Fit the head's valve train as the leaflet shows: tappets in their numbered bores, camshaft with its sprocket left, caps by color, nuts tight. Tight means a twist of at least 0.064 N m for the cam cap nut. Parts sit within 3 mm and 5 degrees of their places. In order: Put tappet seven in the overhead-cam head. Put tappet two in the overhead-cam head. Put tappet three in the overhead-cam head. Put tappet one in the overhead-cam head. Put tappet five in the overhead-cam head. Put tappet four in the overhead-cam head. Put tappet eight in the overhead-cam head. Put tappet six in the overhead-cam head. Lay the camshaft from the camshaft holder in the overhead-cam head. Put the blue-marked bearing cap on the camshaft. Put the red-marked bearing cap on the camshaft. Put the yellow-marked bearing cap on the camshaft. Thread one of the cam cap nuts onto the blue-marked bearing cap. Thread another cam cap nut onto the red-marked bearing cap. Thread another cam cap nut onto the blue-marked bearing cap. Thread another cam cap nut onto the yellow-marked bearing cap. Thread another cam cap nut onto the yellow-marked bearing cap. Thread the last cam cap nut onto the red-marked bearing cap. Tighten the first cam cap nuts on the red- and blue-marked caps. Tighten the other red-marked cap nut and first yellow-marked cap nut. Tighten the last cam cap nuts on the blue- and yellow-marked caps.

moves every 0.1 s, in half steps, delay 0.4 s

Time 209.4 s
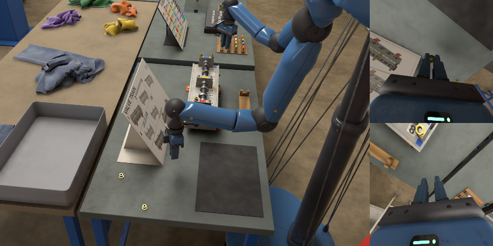C539 R559723675499600501430498571019e613686620 L497751500500600499531499405012e576699492

L523440613504452505500
L523440613510452507500
L523442613514454512500
L521446604515458510500
L519454595515462506500
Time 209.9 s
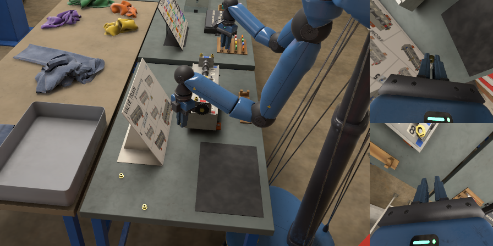C539 R559723675499600501430498571019e613686620 L503735530499600499569500427012e575699499

L515472581511466501500
L517490573505468496500
L522502589501462489500
L528506608499454486500
L532506617492450485500
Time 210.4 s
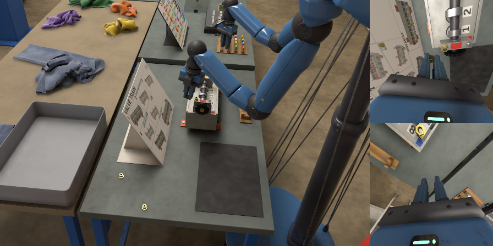C539 R559723675499600501430498571019e613686620 L509722555490599507590512458012e573697507

L533506620490448485500
L531504619493450492500
L528504613499452497500
L521508587502462501500
L513508555502476501500
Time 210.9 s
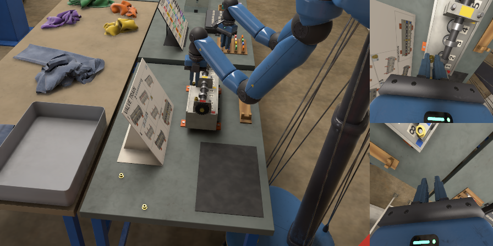C539 R559723675499600501430498571019e613686620 L516722585498600502600502501012e566691523

L506504526502488501500
L501500507
L500500500
hold
L500500500
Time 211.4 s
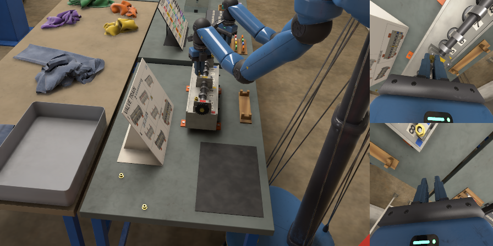C539 R559723675499600501430498571019e613686620 L522724608500600499594500534012e563680541

L500504500
L500508500
L501510498
L501508498500508500500
L500506500500548500500
L498502499500592500500
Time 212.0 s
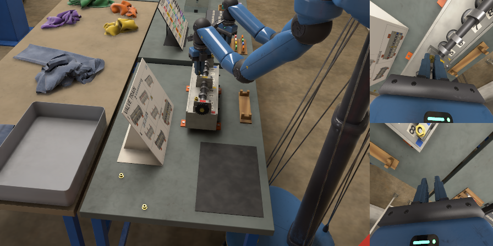C539 R559723675499600501430498571019e613686620 L522725609500600500594500535012e563679542

L498502499500612500500
L498502499500616500500
L498502499500616500500
L498502499500616500500
L498502499500616500500
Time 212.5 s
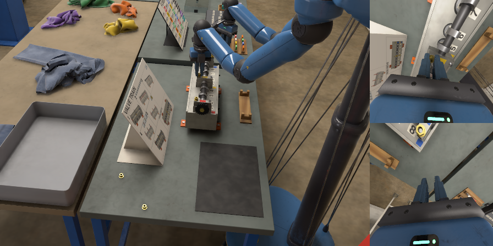C539 R559723675499600501430498571019e613686620 L522726609500600500599500510012e563680542

L498502499500616500500
L498502499500616500500
L498502499500614500500
L498502499500616500500
L498502499500616500500
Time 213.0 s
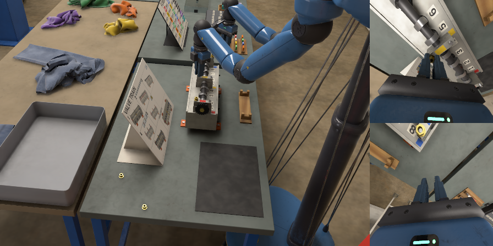C539 R559723675499600501430498571019e613686620 L522726609500600500545500411012e563680541

L498502499500616500500
L498502499500616500500
L498502499499616502500
L498502499499616502500
L498502499500616500500
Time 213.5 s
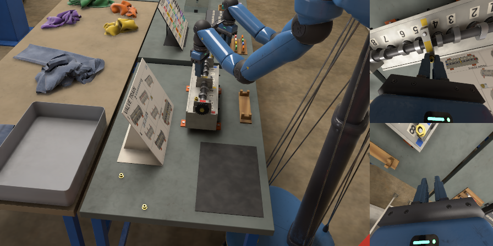C539 R559723675499600501430498571019e613686620 L522726609500600500450500413012e563680541

L498502499500616500500
L497502501500616500500
L497502501500614500500
L497502501500614500500
L498502499500616500500
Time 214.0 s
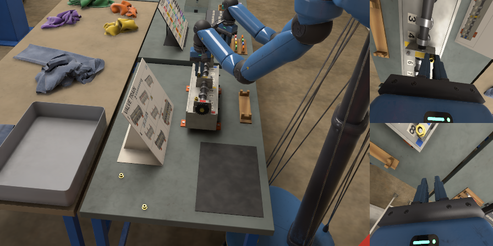C539 R559723675499600501430498571019e613686620 L522726609500600500400500505012e563680541

L498502499502616501500
L498502499502616501500
L498502499500616500500
L498502499499610502500
L498502499500586500500
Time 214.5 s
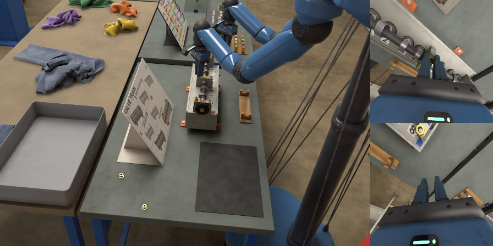C539 R559723675499600501430498571019e613686620 L522726609500600500469500595012e563680541

L498502499500558500500
L498502499500530500500
hold
hold
L498502499500498500515
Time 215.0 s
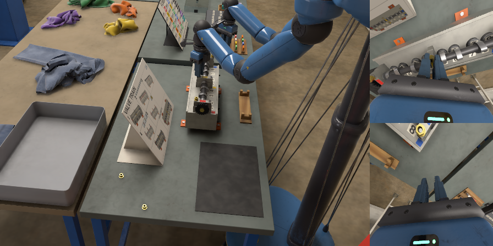C539 R559723675499600501430498571019e613686620 L522726609500600500559500581012e563680541

L498502499500498500507
hold
hold
hold
hold
hold
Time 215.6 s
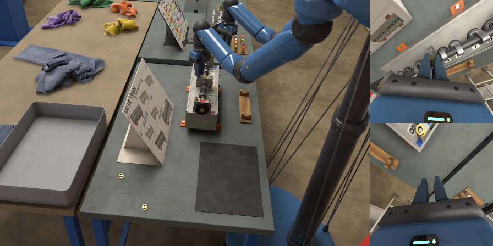C539 R559723675499600501430498571019e613686620 L522726609501600500574499567012e563680541

hold
hold
L500476500
L498454495500496500509
L494452481500486500500
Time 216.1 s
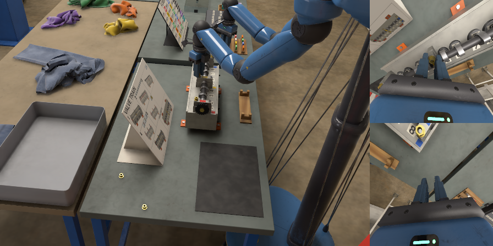C539 R559723675499600501430498571019e613686620 L522727609501600500574499568019e563680541

L489464462502472501500
L478482436505452503500
L469496415509436505500
L462504398511422506500
L459508387512416504500
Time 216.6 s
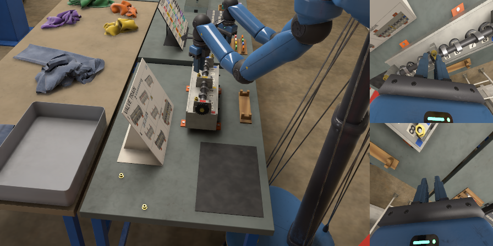C539 R559723675499600501430499571019e613686620 L521718606500600501568499573019e563680541

L460512385511416501500
L462514389507418499500
L466516400504424497500
L470518409502432496500
L468524403500428496500
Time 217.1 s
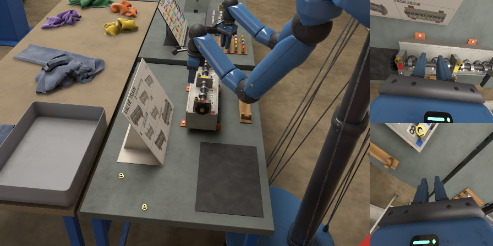C539 R559723675499600501430498571019e613686620 L512718580493599508507492599028e565690524

L463528391499420493500
L463530384499416490500
L464530382498416487500
L465532383495416488500
L464530385496414491500
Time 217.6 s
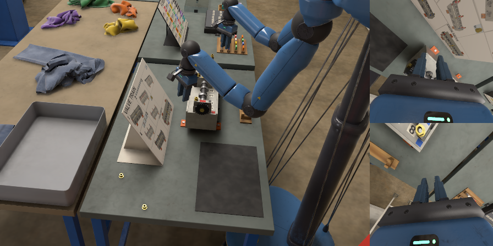C539 R559723675499600501430498571019e613686620 L502724552491599506439490579028e569696509

L463530387498414495500
L463530387499416497500
L463534387498416499500
L461536388497416501500
L461538388497418501500
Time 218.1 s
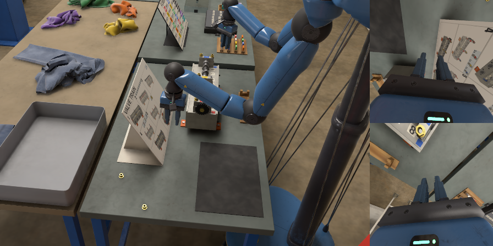C539 R559723675499600501430498571019e613686620 L493731523499600501402498517028e567697500

L462540389499418502500
L462542389499418502500
L461542390500418500500
L462542390500418500500
L462542393497420501500
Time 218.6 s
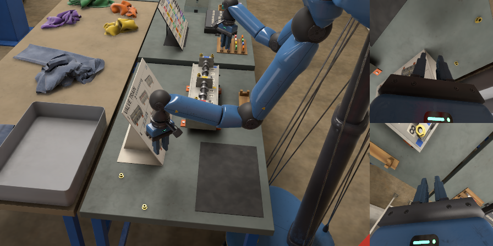C539 R559723675499600501430498571019e613686620 L482742489500600500424500435028e562695492

L466544402497428501500
L473546419499440502500
L482546449499462502500
L489540474499480502500
L496522491
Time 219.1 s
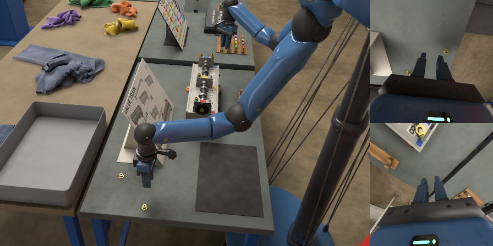C539 R559723675499600501430498571019e613686620 L472754459501600500491500400028e550689481

L498506499
hold
hold
hold
hold
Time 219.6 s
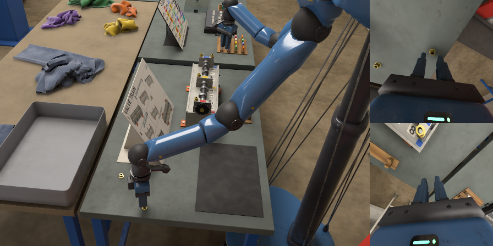C539 R559723675499600501430498571019e613686620 L469764449500600500517500402028e542682474

L499500502
L499500502
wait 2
L506514497
L512528495
L509534496
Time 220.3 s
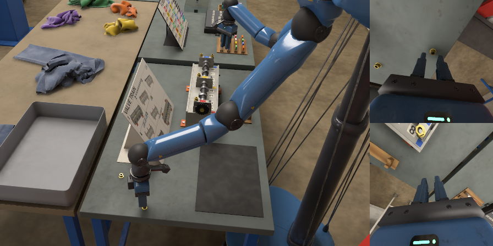C539 R559723675499600501430498571019e613686620 L469764449500600500517500401028e541682474

L503530499
L500518500
hold
hold
L502498501500500500479
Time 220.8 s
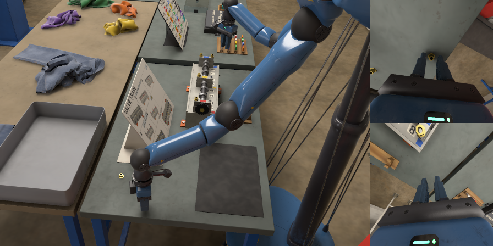C539 R559723675499600501430498571019e613686620 L470770448500600500517500401028e541682473

hold
hold
hold
hold
hold
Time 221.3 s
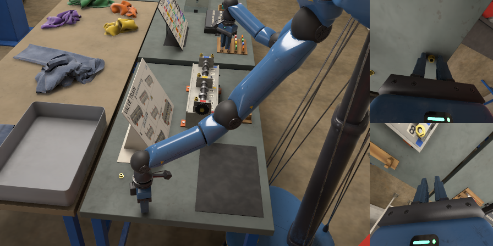C539 R559723675499600501430498571019e613686620 L470772449500600500517500401028e540681473

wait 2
L505478512500496500500
L513456530500490500500
L526448562500482500500
L538448589500474500500
L546450604501470498500
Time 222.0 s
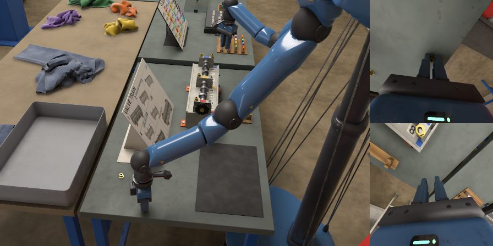C539 R559723675499600501430498571019e613686620 L470772449500600500517500401012e540681473

L547452610501468498500
L546452609501466498500
L546452609501466498500
L547452612501466498500
L548452613501466498500
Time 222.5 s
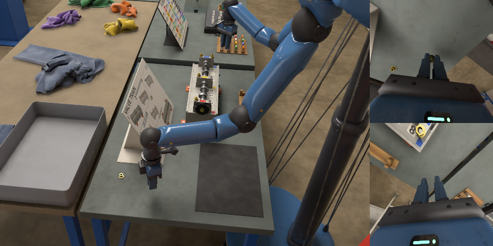C539 R559723675499600501430498571019e613686620 L478758467500600499535500406012e556692483

L547452610501466498500
L547452610502466501500
L546452612502466501500
L545452611502468501500
L544452612506468506500
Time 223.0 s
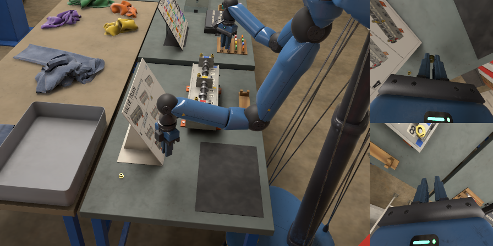C539 R559723675499600501430498571019e613686620 L489746494500600499560499420012e569698493

L544452612511466513500
L543452614516466513500
L544452612515468510500
L540458603515470506500
L535466592514474503500
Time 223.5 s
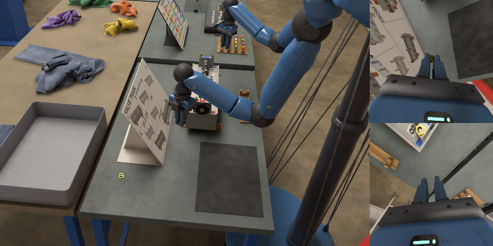C539 R559723675499600501430498571019e613686620 L501733524498600500582501442012e575699499

L531482581510476499500
L532496574506478494500
L538504589503474490500
L547508607502468488500
L552508614499466486500
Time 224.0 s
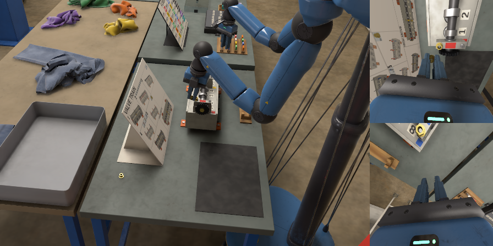C539 R559723675499600501430498571019e613686620 L514720555487599510595516472012e577699505

L553508617494466485500
L550508613489466487500
L549510606488468489500
L539510583492474493500
L524508556499482497500
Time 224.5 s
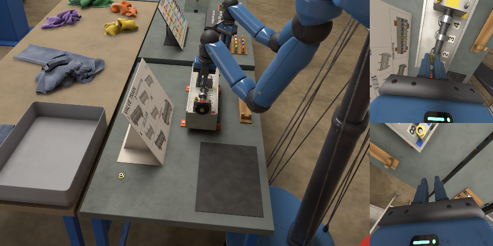C539 R559723675499600501430498571019e613686620 L525721581493599509600507500012e573695518

L512504529503490499500
hold
L501500498
hold
hold
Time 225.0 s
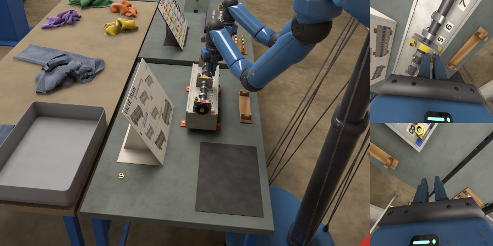C539 R559723675499600501430498571019e613686620 L536724606500600499597500525012e571685537

L500504500
L501508498
L501510498
L500508500500506500500
L498506499500544500500
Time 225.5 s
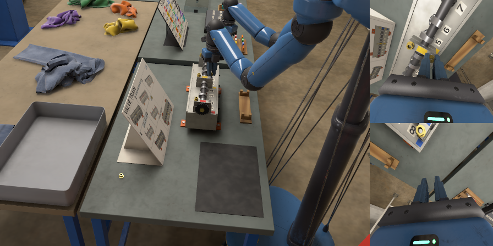C539 R559723675499600501430498571019e613686620 L536724607500600500596499527012e571685538

L498504499500590500500
L498504499500612500500
L498504499500616500500
L498504499500616500500
L498504499500616500500
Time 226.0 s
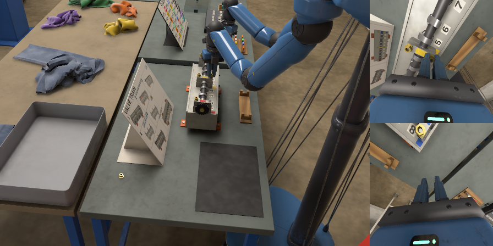C539 R559723675499600501430498571019e613686620 L537726607501600500598499521012e571685537

L498504499500616500500
L498504499500618500500
L498504499499618502500
L498504499499618502500
L498504499500616500500
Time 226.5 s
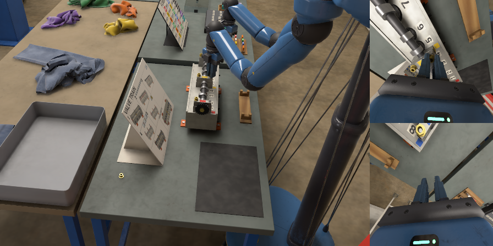C539 R559723675499600501430498571019e613686620 L537726607501600500559500419012e571685538

L500504500500616500500
L500504500500618500500
L500504500500618500500
L500504500500618500500
L500504500499616502500
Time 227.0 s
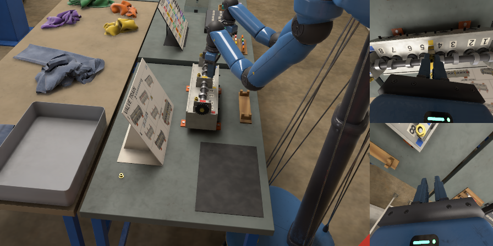C539 R559723675499600501430498571019e613686620 L537726607500600500455500411012e571685538

L500504500499616502500
L500504500500618500500
L501504498500618500500
L501504498500616500500
L501504498500618500500
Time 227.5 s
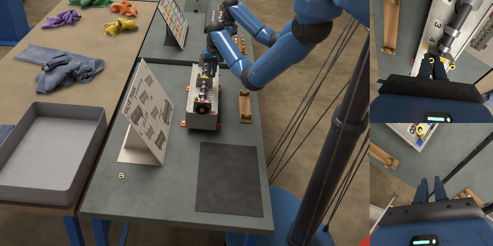C539 R559723675499600501430498571019e613686620 L537726607500600500400500500012e571685537

L501504498500618500500
L501504498500618500500
L501504498500618500500
L499504497500618500500
L499504497500614500500
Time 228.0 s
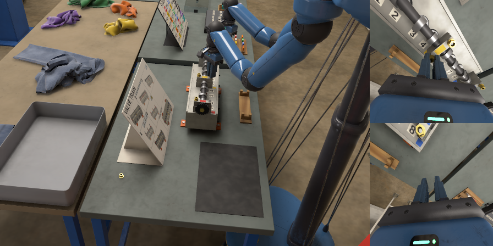C539 R559723675499600501430498571019e613686620 L537726607500600501445500584012e571685537

L499504497500590500500
L501504498500560500500
L501504498500532500500
L501504498500512500500
hold
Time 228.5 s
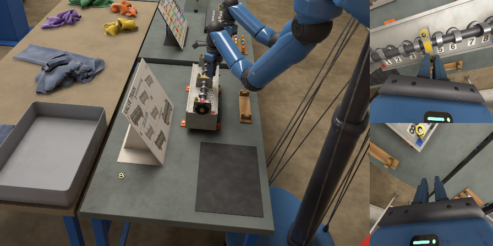C539 R559723675499600501430498571019e613686620 L537727607500600501559499581012e571685537

hold
L501504498500502500514
L499504497498502499507
hold
hold
hold
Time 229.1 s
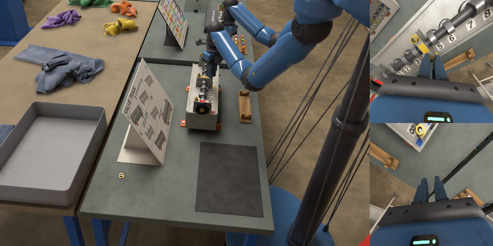C539 R559723675499600501430498571019e613686620 L537727607500600501579499561012e571686537

hold
hold
L502498501
hold
hold
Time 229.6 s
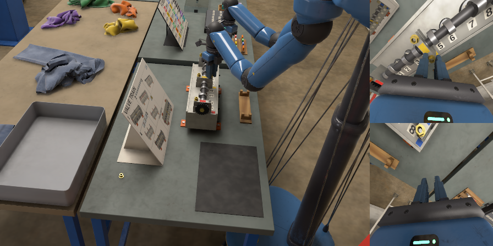C539 R559723675499600501430498571019e613686620 L537727607501600500580499561019e571686537

hold
R500496500 L498474499
R500494500 L499450497502498501509
R500492500 L496450491507494504500
R501492498502500501500 L494466478512490507500
R501492498 L485476451518478510500
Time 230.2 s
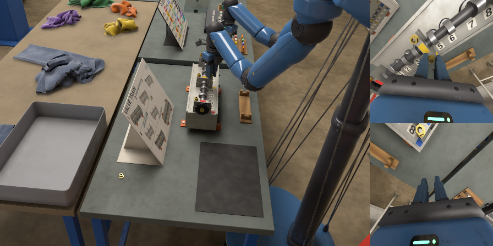C539 R559723675499600501430498571019e613686620 L537727607501600500580499561019e571685537

R501492498 L477482421520466509500
R499490497 L469484397519456506500
R499490497 L465486383518450505500
R500492500 L463486380516448504500
R499494502501500503500 L460486381513448505500
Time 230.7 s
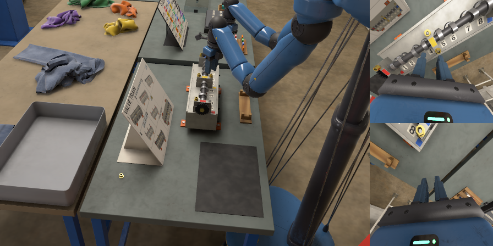C539 R559721675498600502430498571019e613686620 L534716600494599511571497570028e572689531

R499492502 L454486384512448504500
R502490501504500502500 L446486386508446502500
R499490502504500502500 L437486389506444501500
R498492499503500504500 L429486391508444502500
R498490499503500504500 L423486395508444502500
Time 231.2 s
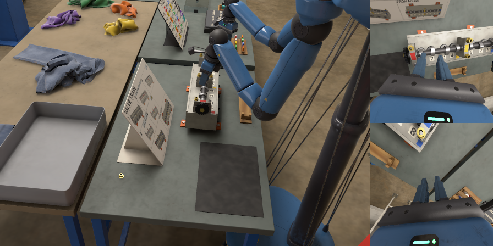C539 R558719675497600502430497571019e613686620 L524712568482596521532485593028e579698508

R500490500504500502500 L420486395506444501500
R499490502504500502500 L419486397506444501500
R499490502 L417486396507444499500
R500490500503500504500 L416486400505444498500
R500490500 L411486404506444497500
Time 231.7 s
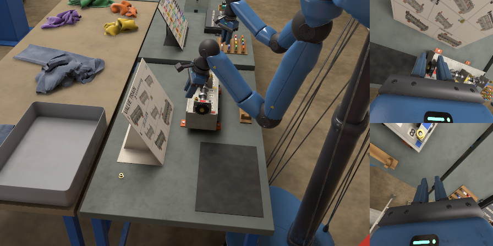C539 R558716675495600505430493571019e614687620 L508708541471594518487478597028e581700499

R500494500504500502500 L405484410507446495500
R497496501504500502500 L402486417507446492500
R497498501503500504500 L397498426506448485500
L398510436506450476500
R500498500502500501500 L416524450505458471500
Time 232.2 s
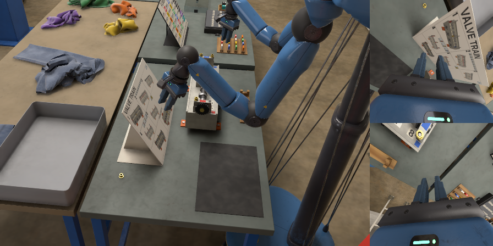C539 R558714676492599507430489571019e614687619 L483704512467594507437472572028e568697497

R500498500502500501500 L439536462502468467500
L450544466500472466500
R502498501501500503500 L446558466499472477500
R500498500503500504500 L436574463500470491500
R500498500504500502500 L445570468501472498500
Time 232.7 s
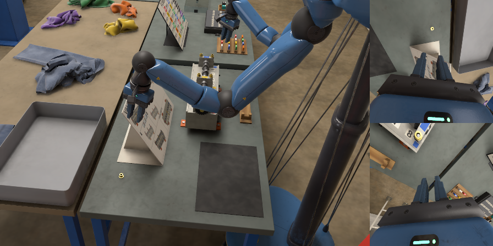C539 R558713676490599510430486570019e615688618 L458707495485599501408486536028e541684493

R500498500504500502500 L460552476499480502500
R500498500 L477528488499490502500
hold
hold
L502500501
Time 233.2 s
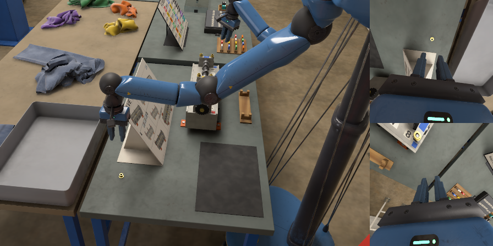C539 R557713676488599512430483570019e615688618 L444724486501600500401501512028e524668489

hold
hold
hold
hold
R500498500
